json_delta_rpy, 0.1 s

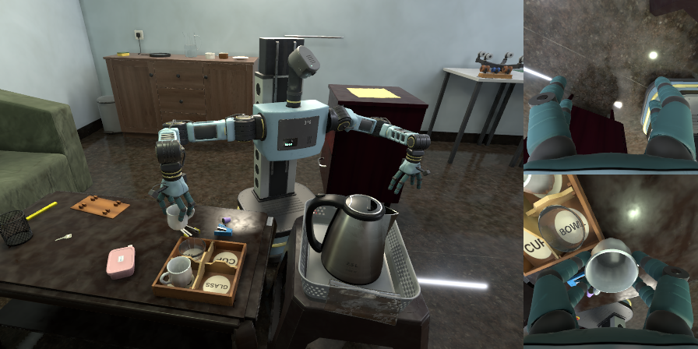R 334 -557 550, -1 -1 -100, -78 -62 1, 51, tips 19 -33 131, 19 35 131, -19 33 131, -19 -32 131. L 354 445 464, 0 0 -100, 0 -100 0, 112, tips 19 66 131, 19 -66 131, -19 -66 131, -19 66 131. Base. Camera 1157 -583 1117, -82 33 -47, 36 93 2

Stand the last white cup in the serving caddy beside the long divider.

{"right": {"position": {"x": 17.5, "y": 13.9, "z": 1.8}, "grip": 0.32}}
